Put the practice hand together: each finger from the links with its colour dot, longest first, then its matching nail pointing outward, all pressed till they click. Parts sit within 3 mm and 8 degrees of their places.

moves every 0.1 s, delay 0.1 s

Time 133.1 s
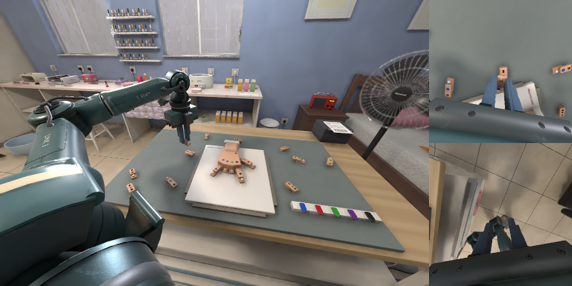C533 R618572234500600500544500410030e618534160 L473578371500600500573500568015e413537329 E540533

L525500469499543500500
L525500469500542500500
L526501468500542500500
L528500466500542500500
L528501465500541500500
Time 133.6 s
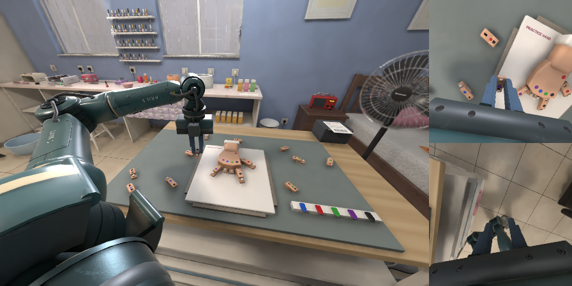C533 R618572234500600500544500410030e618534160 L487578354500600500600500494015e416535331 E540533

L525504468500535500500
L521508474499528500500
L514513484499519500500
L507514492500512500500
L502509497500506500500
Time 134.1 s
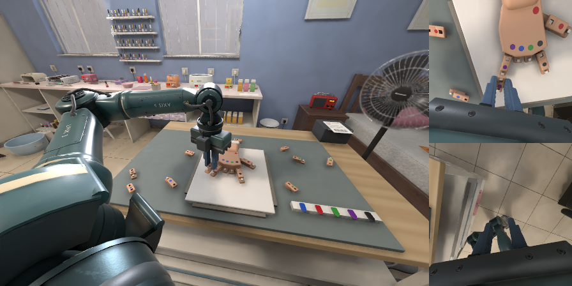C533 R618572234500600500544500410030e618534160 L498582340500600500583500444015e423533336 E540533

hold
hold
hold
L499505500e499498499
L499510500
L500510500
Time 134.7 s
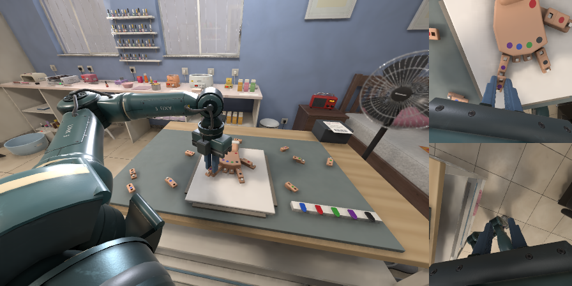C533 R618572234500600500544500410030e618534160 L498584340500600500581500441015e424533336 E540533

L500508500
L500506501
L500504501
L501502501
L501503501
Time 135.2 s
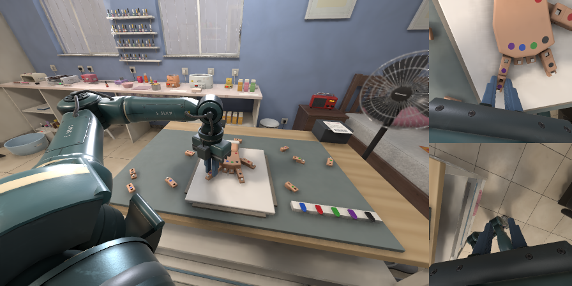C533 R618572234500600500544500410030e618534161 L498588340500600500581500441015e423534336 E540533

L500504500
L500503500
L500502500
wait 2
L500509500499500500500
L500515500499500501500
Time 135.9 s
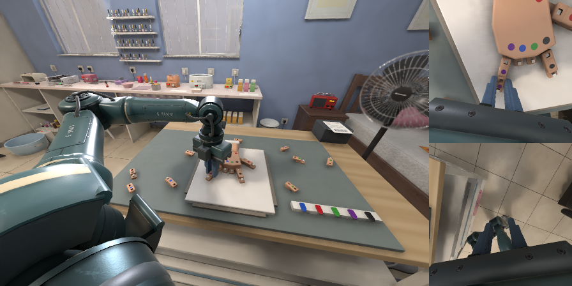C533 R618572234500600500544500410030e618534161 L498589340500600500581500441015e424534336 E540533

L499518500498500501500
L499520500
hold
L499520500
hold
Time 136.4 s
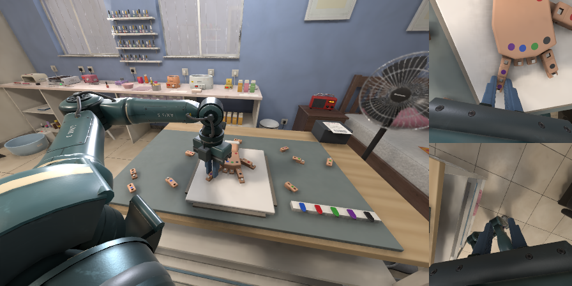C533 R618572234500600500544500410030e618535161 L499589341500600500581500441015e424535337 E540533

L499519500
L499513500499500501500
L499507500500500500500
L499505500
hold
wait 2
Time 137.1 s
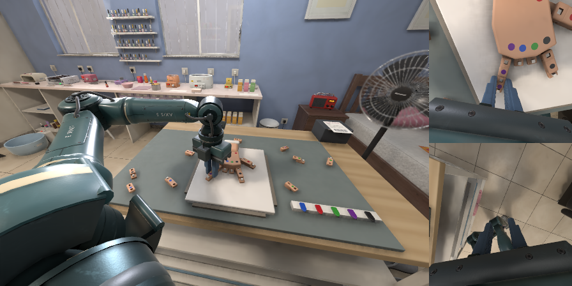C533 R618572234500600500544500410030e618534161 L498589340500600500581500441015e423535336 E540533

L500505500500500500510
L500505500500500500504
L500501500
L500488500
L500476500
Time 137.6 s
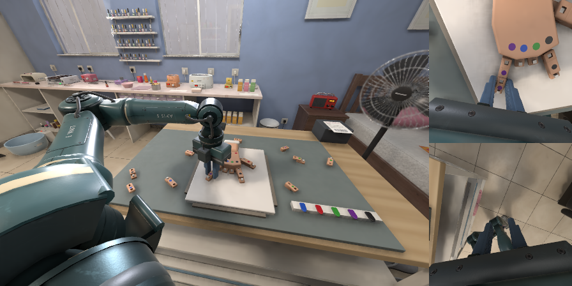C533 R618572234500600500544500410030e618534160 L498590340500600500581500441019e423535336 E540533

L500471500
L500471500500500500511
L500473500e502488499
L499476500e502489499
L499486500
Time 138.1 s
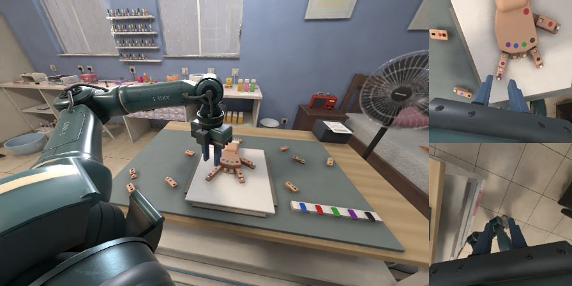C533 R618572234500600500544500410030e618534160 L498575340501600500581500441030e424531335 E540533

L500496500
hold
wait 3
B500500502
B500499509
B501497520
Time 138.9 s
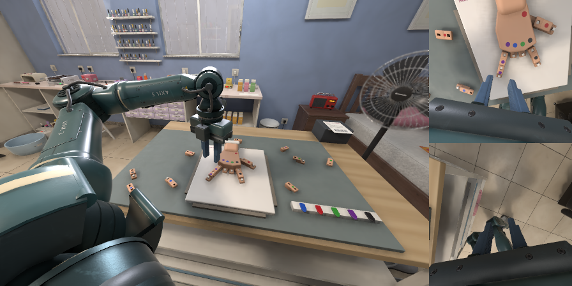C533 R618572234500600500544500410030e618534160 L498572340501600500581500441030e424529335 E540533

B501495531
B501494540
B502493548
B503492557
B503491564
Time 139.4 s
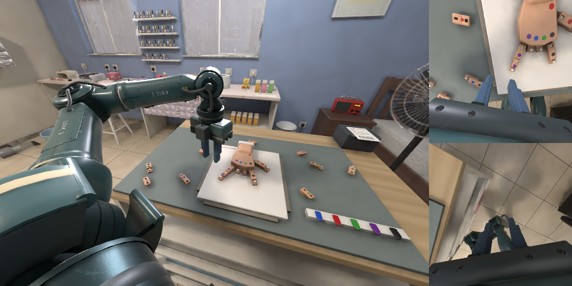C533 R618572234500600500544500410030e618534161 L498572340501600500581500441030e424530335 E540533

B503490570
B503489574
B503489577
B503489579
B503489580
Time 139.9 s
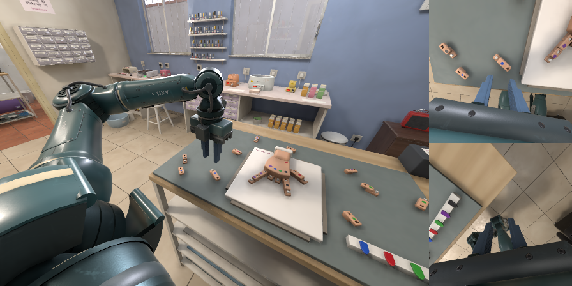C533 R618572234500600500544500410030e618534160 L498572340501600500581500441030e424530335 E540533

B503489579
B503489576
B503489573
B503490567
B503491561
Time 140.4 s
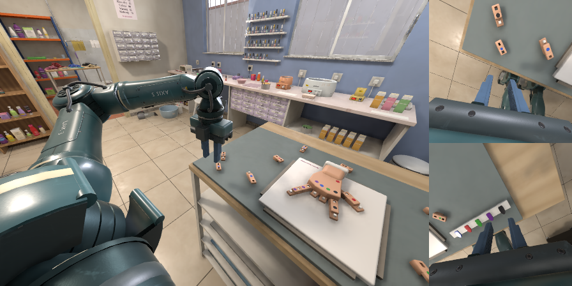C533 R618572234500600500544500410030e618534160 L498572340501600500581499441030e424530335 E540533

B502492554
B502494546
B501495537
B501496527
B501498516
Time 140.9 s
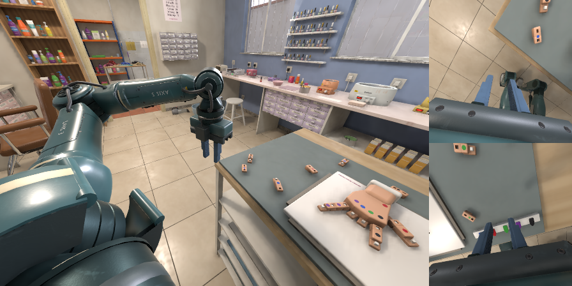C533 R618572234500600500544500410030e618534160 L498572340501600500581499441030e424530335 E540533

B500499507
hold
hold
hold
hold
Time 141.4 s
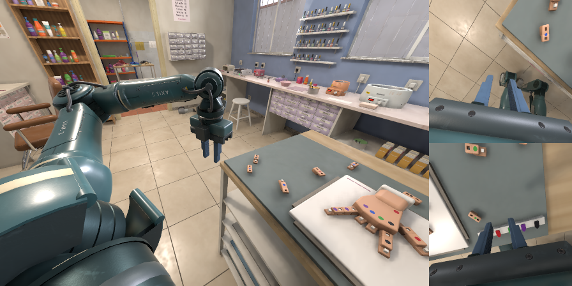C533 R618572234500600500544500410030e618534161 L498572340501600500581500441030e424530335 E540533

hold
E498500
E483502
E455506
E421512
E391516
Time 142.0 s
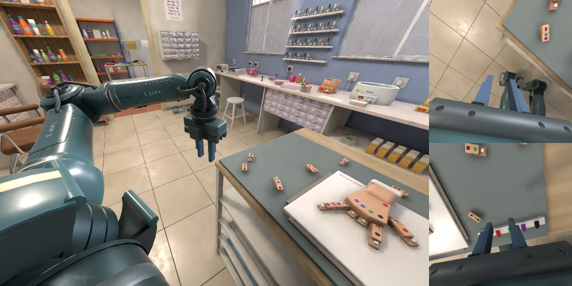C533 R617572242500600500550500413030e622534168 L491572340501600500585500447030e417529330 E537533

E371519
E366520
E375518
E399515
E434510
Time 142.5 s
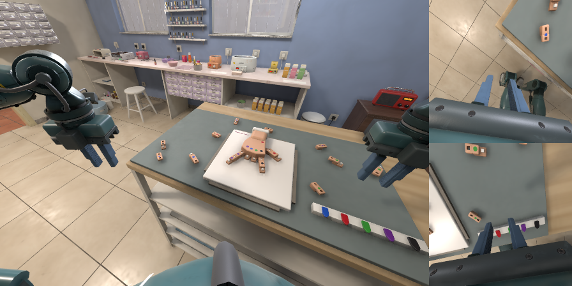C539 R585570309500600500592500461030e633532254 L425570311500600500600500509030e372527260 E500539

hold
hold
hold
hold
hold
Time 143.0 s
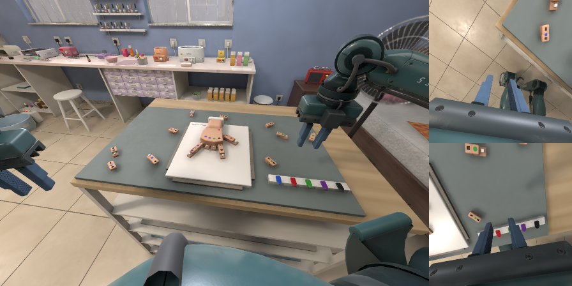C541 R565569327500600500599500483030e624531283 L408569292500600500595500531030e369526230 E486541

hold
R509503511500485500500 L502503516500498500500
R519505522500470500500 L504507534500496500500
R522507527500463500500 L505510549500493500500
R521506525501460500500 L505511556500491500500
R519505523501458500500 L506511559500490500500e521493550
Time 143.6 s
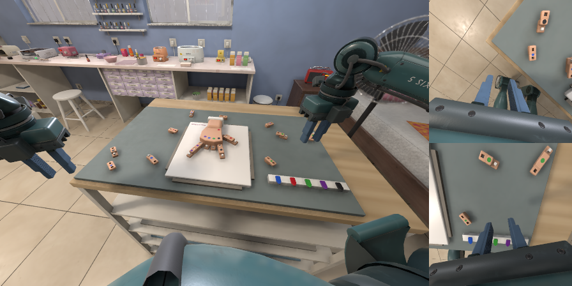C541 R572571336500600499597500526030e624532284 L410572308500600500592500538030e371524241 E486541

R518506522501458500500 L507512561500489500500e525495549
R517506521501458500500 L506512559501490500500e528499548
R517505520501458499500 L505513554501491500500
R516504519501457499500 L504516540501493500500
R516504519501457500500 L503519525501496500500
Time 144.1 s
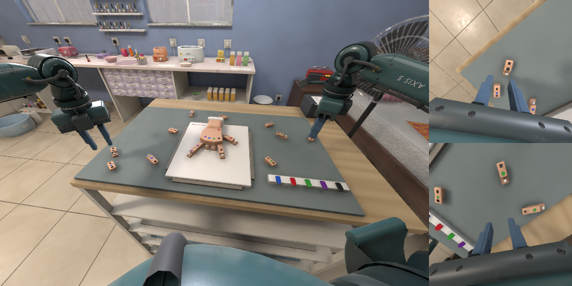C541 R581574347500600500550500587030e623533285 L413580339500600499584500554030e385523267 E486541

R516505520500458500500 L501513511
R516505520500459500500e495496507 L500504503
R517505520501458500500
R518504521501457500500
R519507523501458500500
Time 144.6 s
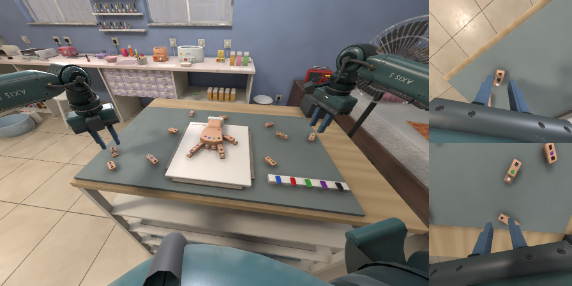C541 R590577359500600500473500596030e620532289 L413584343500600500583500556030e389526272 E486541

R519508524501459500500
R516514520501463499500
R511517514501470499500
R506512507500483499500
R502504502500494500500
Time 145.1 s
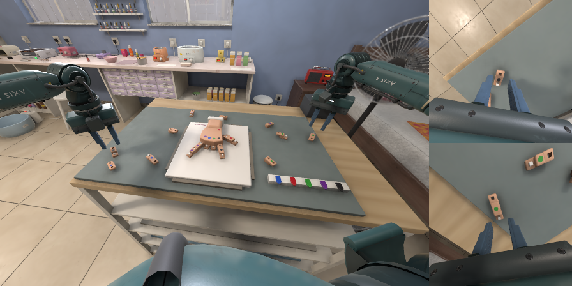C541 R598583369500600500420500560030e616533295 L413584343500600500583500556030e388526272 E486541

hold
hold
L498505501499499500500
R500500500 L497510501
L498513500
